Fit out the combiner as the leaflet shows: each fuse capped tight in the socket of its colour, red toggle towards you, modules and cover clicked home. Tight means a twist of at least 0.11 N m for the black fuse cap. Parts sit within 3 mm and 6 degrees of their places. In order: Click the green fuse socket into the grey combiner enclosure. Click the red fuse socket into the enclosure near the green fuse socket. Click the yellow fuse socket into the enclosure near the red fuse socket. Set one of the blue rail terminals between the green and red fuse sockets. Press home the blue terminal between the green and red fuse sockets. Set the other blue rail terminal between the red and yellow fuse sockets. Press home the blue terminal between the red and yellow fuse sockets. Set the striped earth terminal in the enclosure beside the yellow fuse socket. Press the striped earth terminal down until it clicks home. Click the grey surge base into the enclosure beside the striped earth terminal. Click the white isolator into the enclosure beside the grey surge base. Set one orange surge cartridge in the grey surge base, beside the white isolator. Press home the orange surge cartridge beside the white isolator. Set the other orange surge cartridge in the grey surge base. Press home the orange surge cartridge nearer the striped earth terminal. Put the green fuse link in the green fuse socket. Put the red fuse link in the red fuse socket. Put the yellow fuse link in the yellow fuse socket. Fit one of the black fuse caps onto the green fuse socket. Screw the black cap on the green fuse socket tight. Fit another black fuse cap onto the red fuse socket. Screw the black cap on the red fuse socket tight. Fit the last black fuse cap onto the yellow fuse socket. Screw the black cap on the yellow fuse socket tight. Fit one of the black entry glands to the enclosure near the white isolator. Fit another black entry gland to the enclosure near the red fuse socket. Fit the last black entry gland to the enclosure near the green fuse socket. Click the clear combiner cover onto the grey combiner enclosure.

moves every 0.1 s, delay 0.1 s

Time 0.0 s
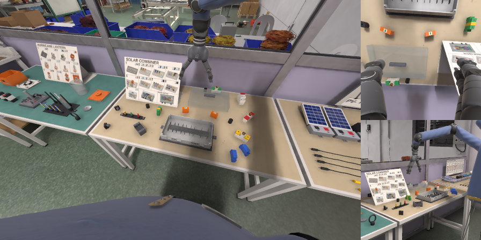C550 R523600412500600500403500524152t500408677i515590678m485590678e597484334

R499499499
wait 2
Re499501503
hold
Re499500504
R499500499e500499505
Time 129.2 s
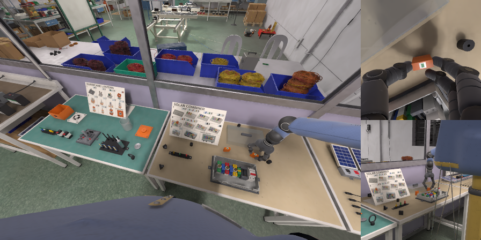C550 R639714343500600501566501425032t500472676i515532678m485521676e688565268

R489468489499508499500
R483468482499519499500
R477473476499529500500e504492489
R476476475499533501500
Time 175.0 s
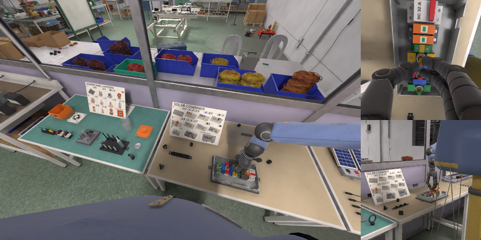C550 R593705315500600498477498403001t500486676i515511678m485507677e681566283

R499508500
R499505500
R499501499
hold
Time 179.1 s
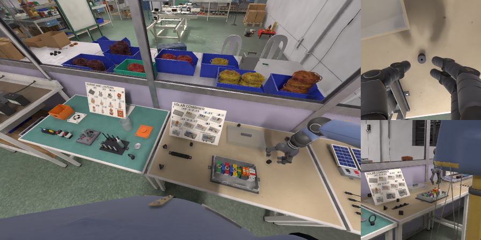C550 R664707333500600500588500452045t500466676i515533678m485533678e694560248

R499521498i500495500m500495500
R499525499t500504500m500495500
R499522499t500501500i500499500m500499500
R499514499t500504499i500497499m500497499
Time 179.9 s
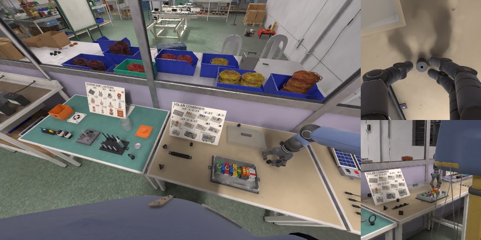C550 R664720333500600500588500452032t500472676i515527677m485526678e693565252

Rt500501501i500498501m500498501
Rt500510500i500490500m500489500
Rt500511500i500488500m500489500
Rt500502499i500498499m500498499
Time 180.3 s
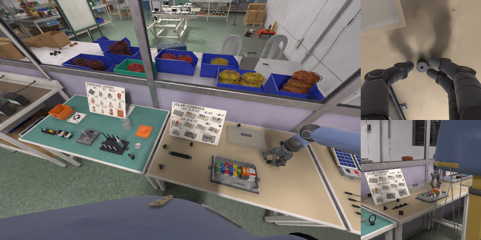C550 R664720333500600500588500452022t500477676i515522678m485521678e693565252

Rt500504498i500497498m500496498
Rt500507497i500496498m500493497
Rt500509497i500494498
Rm500493498
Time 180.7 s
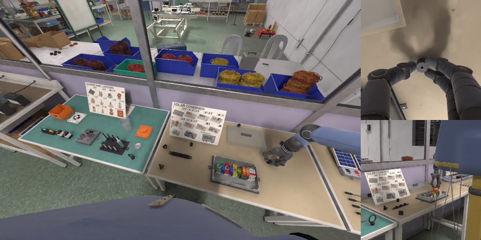C550 R664720333500600500588500452016t500480675i515518677m485519678e693565252

Rm500492498
Rt500504499i500498500m500495499
hold
Rm500495498
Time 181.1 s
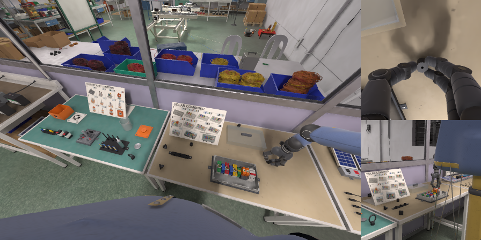C550 R664720333500600500588500452015t500481676i515518677m485519678e693565252

Ri500496499m500494498
hold
R499497499
R499492499
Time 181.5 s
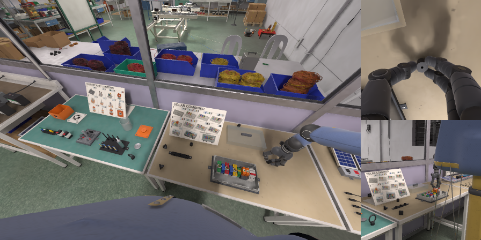C550 R664720333500600500588500452015t500480676i515517677m485518678e693565252

R498485499
R495473499
R489464498500499500500e502486494
R472465497499494500500
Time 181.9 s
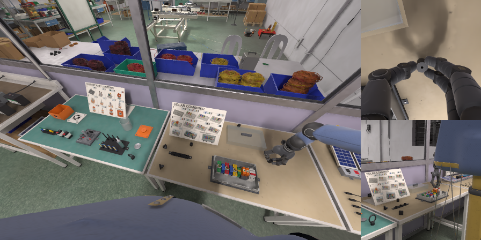C550 R663711332500600501588500452015t500480676i515517677m485518678e694561248

R456472495499489500500t500507498i500496499m500493498
R446482494499484500500t500508497i500495498
R443489494499480500500m500492497e495498522
R442492493499477499500t500508497i500494498e493497529
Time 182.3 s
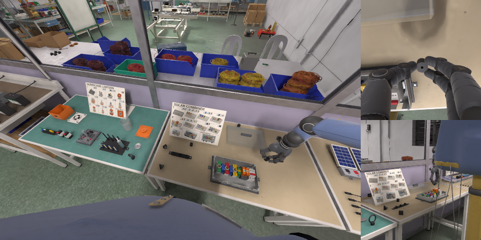C550 R644701331500600500595500470015t500481676i515517677m485518678e693559254

R442493493499476499500t500507498i500496499m500493498
R442493493499474500500t500506498m500494498
R442492493499473500500t500505499i500497499
R442492493499473500500t500506498e484500540
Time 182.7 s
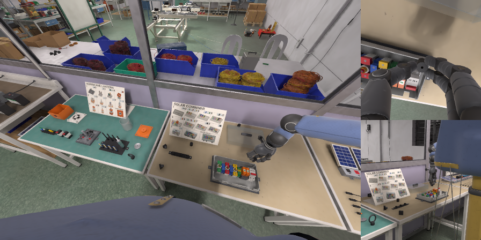C550 R619698327502600500600498509015t500481676i515517677m485518678e688558269

R442493493499474500500t500505498e480500544
R442493493499475499500t500507498i500496499e478503546
R442493492500476499500t500505498e475504546
R442493493500479500500e471503547
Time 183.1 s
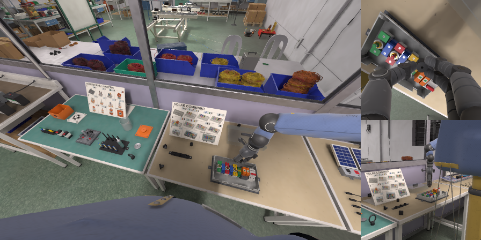C550 R594695324504600500588497547015t500480676i515517677m485518678e677559291

R444496493499482500500e468506547
R451502494499488500500e469510541
R460509495500494500500e473514532
R476512496500497500500e485514517
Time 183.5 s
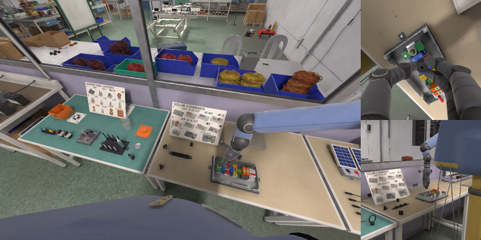C550 R572696321504600501575496566015t500480676i515517677m485518678e662563311

R490511498e497512503
R498506498e503505497
R499501499
hold
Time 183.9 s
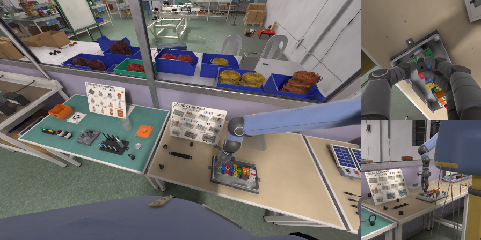C550 R567700321504600501574497567015t500480676i515517677m485518678e660565313

hold
R500502499499500502500
R502506498499500503500
R503508498
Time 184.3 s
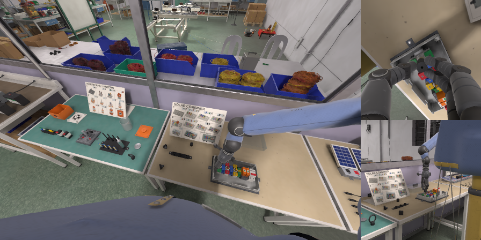C550 R568701321502600500574499567015t500480676i515517677m485518678e662567311

R500508499
R498508499
R498506499500500500500
R499503499
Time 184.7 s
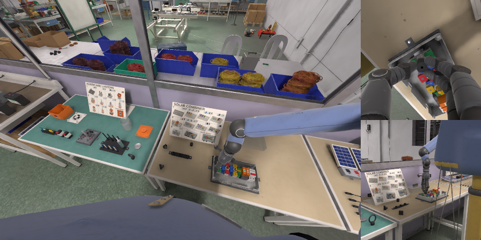C550 R568705320501600500574499567015t500480676i515517677m485518678e662569310

hold
Rt500507498i500495498
Rt500508497m500493498
R499500499500502500500i500494497
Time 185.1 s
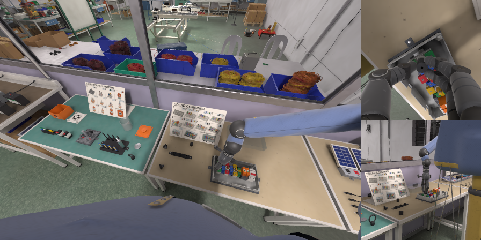C550 R568705321501600500574499567014t500480676i515516677m485518678e662570310

R499500500500511501500
R498499500500523501500i500495498
R498499500500534501500
R498499500500543500500e505506493
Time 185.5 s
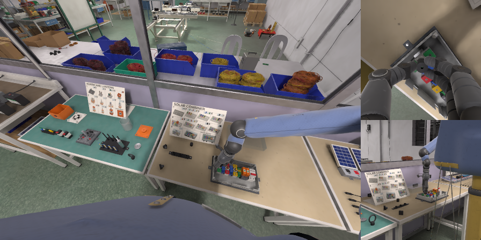C550 R568705321499600499591501541014t500481676i515516676m485518678e664571308

R499499500500547500500
R499500501500548500500
R499499500500548499500e503506495
R499499500500548499500
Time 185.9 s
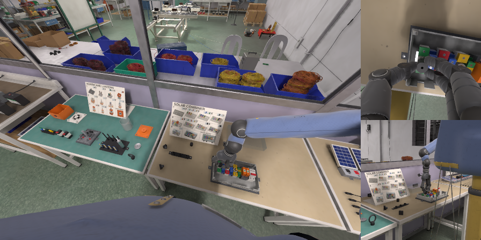C550 R568705321500600499595500469014t500481676i515516677m485518678e665574306

R499500501500548500500
R499499500500549500500e503506493
R500499500500549499500
R500499500500548499500
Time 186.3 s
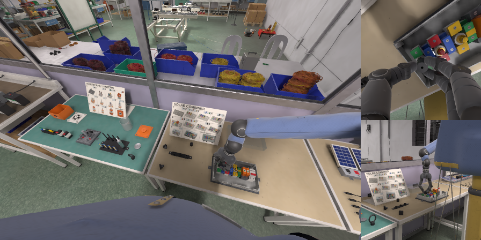C550 R568705322500600499549500413014t500481676i515516677m485518678e666577304

R500499500500548500500e505506491
R500500499500548500500
R499499499500548499500
R499499499500548499500e503505495
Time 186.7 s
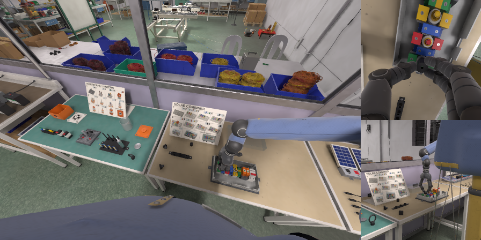C550 R569705322499600499478499402014t500481676i515516677m485518678e667580302

R499500499500547499500
R499499499500546500500
R499499499500546500500e504505492
R500499499500546499500
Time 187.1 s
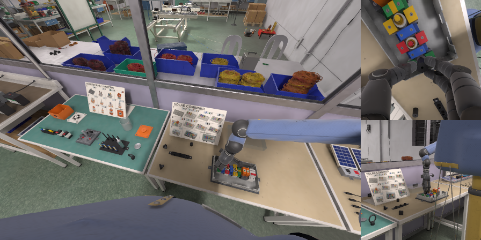C550 R569706321499600500420499441014t500481676i515516677m485518678e668582300

R499499499500547499500
R499500499500547500500e504505493
R499499499500546500500
R499499499500546500500
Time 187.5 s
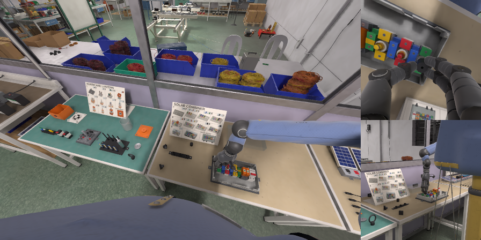C550 R569705321499600500400499508014t500481676i515516677m485518678e669584299

R499500499500546499500
R498499499500546499500e501504497
R498499499500546500500
R498499499500546500500
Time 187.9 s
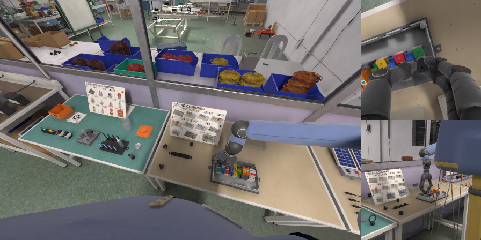C550 R569706320499600500429500571014t500480676i515516677m485518678e669587297

R498499499500545500500e501503496
R498499499500539500500e499490504
R498499499499530500500t500506498m500494498e498486507
R499499499499517500500t500502499i500498499m500498499
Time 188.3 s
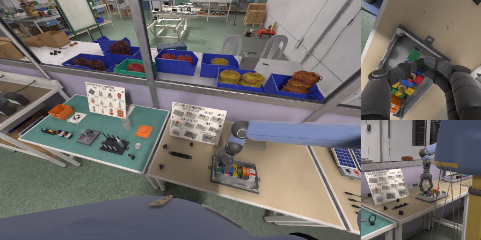C550 R568706320500600500480500598014t500480676i515516677m485518678e668584299

R499498499500506500500t500499500i500501500m500501500
Rt500498500i500502500m500502500
Rt500497500i500503500m500503500
Rt500498500m500502500
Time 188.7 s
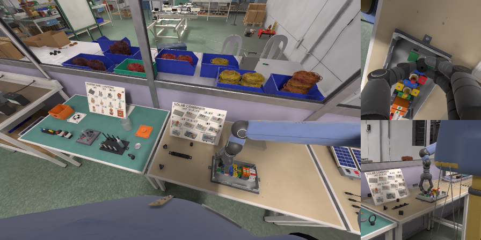C550 R568705320499600500486500599019t500478676i515518677m485520678e668584299

Rt500499500
Ri500501500
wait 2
R499497500500489500500
R499495501500476500500
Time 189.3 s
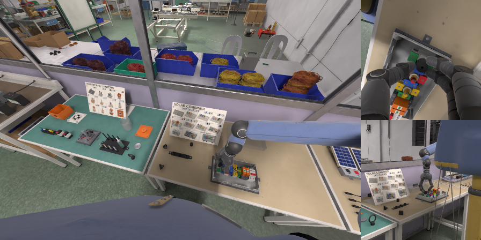C550 R568705320499600500479500598021t500477676i515520677m485521678e668584299

R500494501500464500500i500501501m500502500e502492500
R500495500500456500500t500499500i500502501e502490501
R499496499501453500500m500501500e502492500
R499497500501453500500e501494500
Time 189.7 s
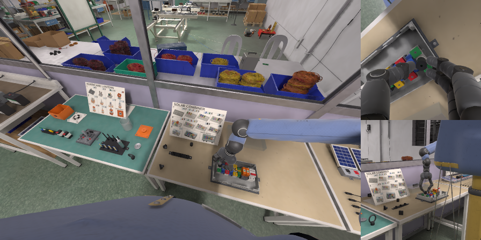C550 R569704321500600500426500567024t500476676i515521678m485523678e668580300

R499498499500454500500
R499498500500454500500i500501501
R499498500500454500500e501493501
R498498500500454500500i500501500
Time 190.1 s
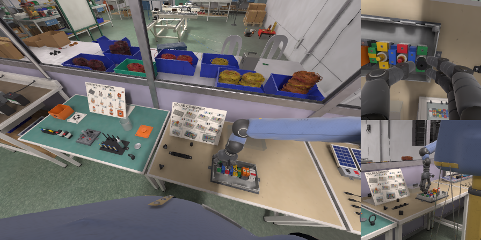C550 R569703321500600500400500502024t500476676i515523678m485523678e668578302

R498499500500454500500
R499499500500454500500e501494501
R499499500500454500500
R498498500500454500500
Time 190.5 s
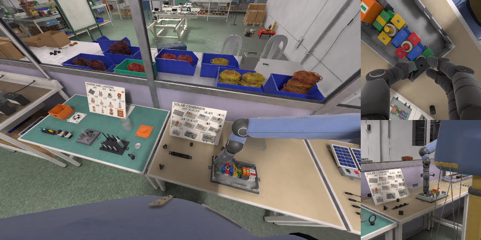C550 R569703321500600499423499437024t500476676i515523678m485523678e667575304

R498499500500454500500e501495501
R499499499501454500500
R499499499501454500500e501494500
R499499499500453500500
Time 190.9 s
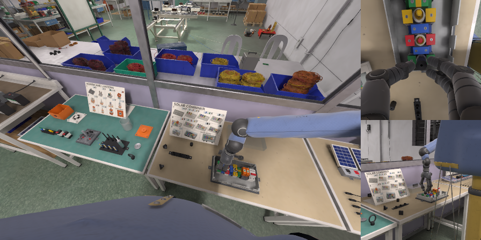C550 R569703321500600500483500402025t500476676i515523678m485523678e666573305

R498498500500453500500e500492502
R497498500500454500500
R498499499500454500500
R499499498500454500500e501495500
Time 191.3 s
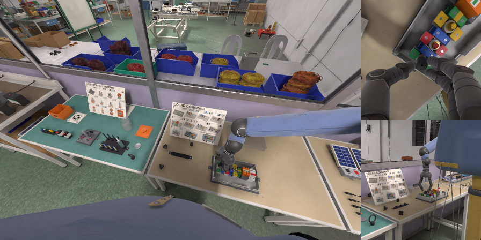C550 R568703321500600500552500414025t500476676i515523678m485523678e665571307

R499498499500454501500
R498498499500454501500e500493500
R498499499500454500500
R498499499500454500500
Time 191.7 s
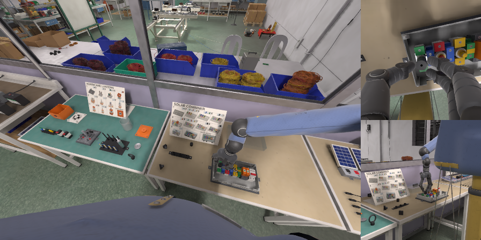C550 R568703321500600500595500469025t500476676i515523678m485523678e663568309

R499499499500454500500e500494501
R499499498500454500500
R499499498500454500500e500492502
R499500499500458501500
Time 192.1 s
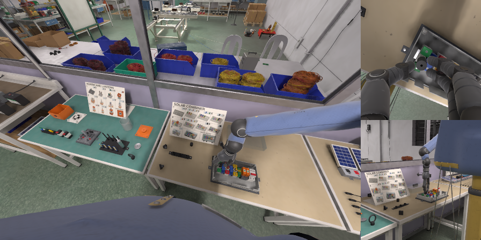C550 R568703321500600500593500538025t500476676i515523678m485523678e662565311

R499501499500466501500
R499502499500478500500t500504501i500495500m500495500
R499502499
R499502499500498500500t500504500i500495500m500495500
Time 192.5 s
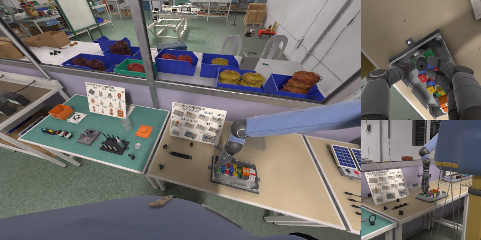C550 R568705321500600499574501567019t500478677i515520678m485520678e662565311

Rt500500499i500495500m500494500
Rt500502500i500499500m500499500
Rt500506498i500497498m500497498
R498499499t500511496i500495497m500494497
R498499499500506500500t500513495i500492497m500492497
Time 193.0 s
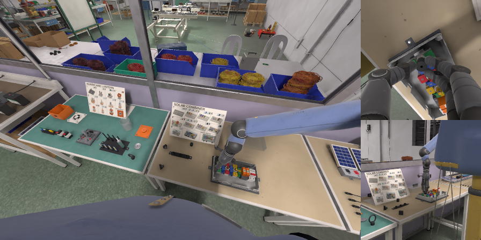C550 R568705320499600499574501568016t500479677i515518678m485518678e662565311

R499499500501517500500e503501496
R499499500500529499500m500491497
R499499500500539499500
R498499500500544500500
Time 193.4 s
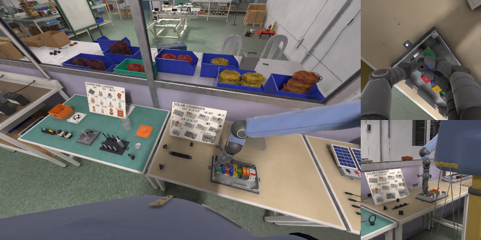C550 R568705321500600499591500540014t500481676i515517677m485518678e662566311

R499499500500546500500e506507492
R499499500500547500500
R499499500500547499500e505507494
R499499500500546499500
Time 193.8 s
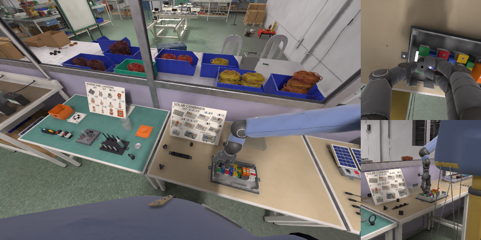C550 R568705321499600500596500471014t500481676i515517677m485518678e664570308

R499499500500546500500e504506493
R499499500500547500500
R499499499500546500500
R499499499500546499500e504507494
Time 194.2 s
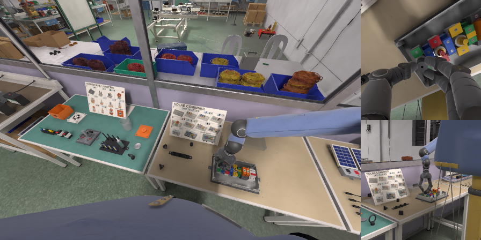C550 R568705321499600500554500416014t500481676i515517677m485518678e665573306

R499499499500546499500
R499499499500546500500e504505493
R499499499500547500500
R500499499500547500500
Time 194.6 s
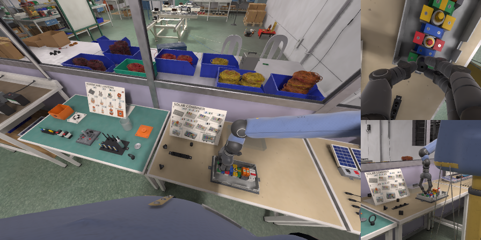C550 R569705321500600500486500401014t500481676i515517677m485518678e666575304

R500499499500546500500e504506492
R499499499500546499500
R499499499500546499500
R499499499500546500500e504505493
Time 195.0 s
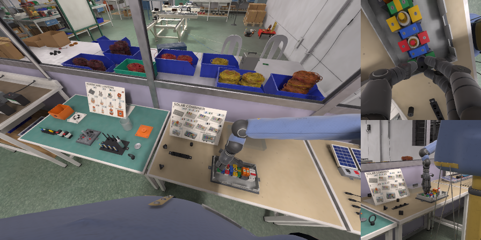C550 R569705321500600500425500434014t500481676i515517677m485518678e667578303

R499499499500547500500
R499499499500547500500
R499499499500546500500e502505494
R498499499500546500500
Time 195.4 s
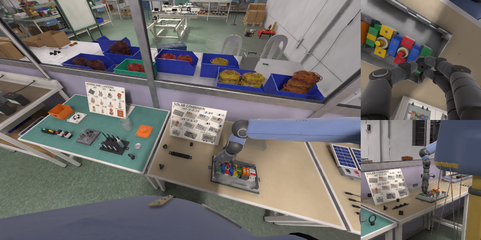C550 R569705321500600500400500500014t500481676i515517678m485518678e668580301

R498499499500546500500
R498499499500547500500e502504495
R499499499500547499500
R498499500500546499500
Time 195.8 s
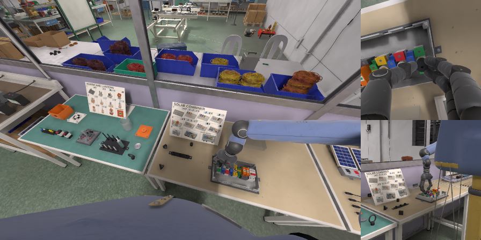C550 R569705321500600500424500565014t500481676i515517678m485518678e668583300

R498499500500545500500
R499499500500539500500e504504493
R499499500500530500500t500508497i500494498m500493497
R499499500500517500500t500503499i500498499m500497499
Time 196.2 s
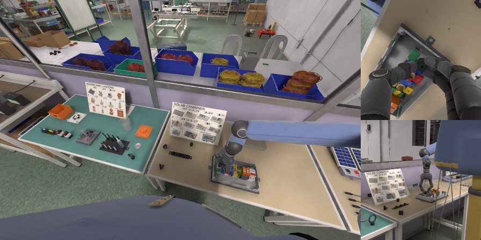C550 R569705320500600500477500597014t500481676i515517678m485518678e668585299

R499498500500506500500t500499500i500501500m500501500
Rt500498500i500502500m500502500
Rt500497500i500503500m500503500
Ri500503500m500503500
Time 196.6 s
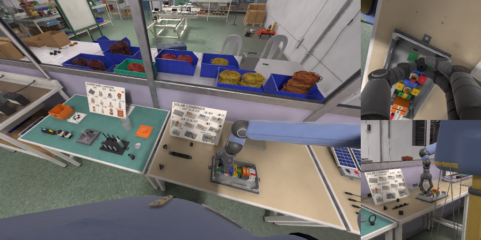C550 R569705321499600499487500599018t500478676i515518678m485519678e668585298

Ri500503500
R499499499500499500500m500502500
R499498499500490500500i500502500
R499497499500478500500m500501500e501495500
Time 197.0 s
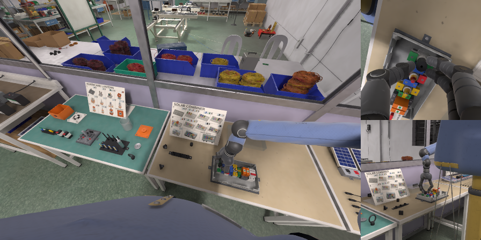C550 R569705320499600499484500599023t500476676i515521678m485522678e668585298

R499496500501466500500t500499500m500501500
R499496500501458500500i500501500
R499497499500455500500e501493501
R499497500500454500500
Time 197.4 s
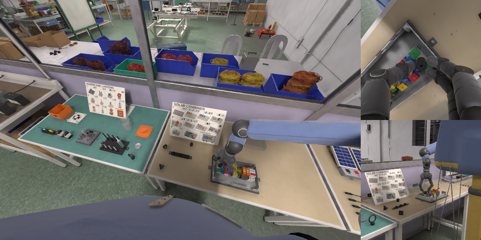C550 R569704321499600500435500576025t500476677i515522678m485523678e668582300

R499497500500454500500
R499498500500454500500e501493501
R499498500500453500500
R499498499500453500500
